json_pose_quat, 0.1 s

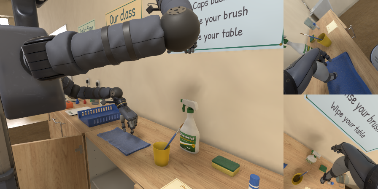R 561 -240 1314, 0 0 -100, 100 0 0, 96, tips 15 -12 123, 21 106 124, 4 106 125, -13 107 122, -28 104 102. L 441 -2 899, 2 2 -100, -13 99 1, 26, tips 15 -18 125, 15 -75 125, 6 -43 74, -10 -40 66, -21 -39 60. Camera -18 -729 1283, 60 78 -21, 79 -61 -2
{"right": {"position": [0.561, -0.240, 1.314], "rotation": [0.000, -0.707, -0.707, 0.000], "gripper": 0.096, "thumb": [0.015, -0.012, 0.123], "index": [0.021, 0.106, 0.124], "middle": [0.004, 0.106, 0.125], "ring": [-0.013, 0.107, 0.122], "little": [-0.028, 0.104, 0.102]}, "left": {"position": [0.441, -0.002, 0.899], "rotation": [0.013, -0.065, 0.998, 0.008], "gripper": 0.026, "thumb": [0.015, -0.018, 0.125], "index": [0.015, -0.075, 0.125], "middle": [0.006, -0.043, 0.074], "ring": [-0.010, -0.040, 0.066], "little": [-0.021, -0.039, 0.060]}}

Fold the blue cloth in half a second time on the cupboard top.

{"left": {"position": [0.449, -0.032, 0.891], "rotation": [0.002, -0.016, 0.999, 0.036], "middle": [0.006, -0.044, 0.074]}}
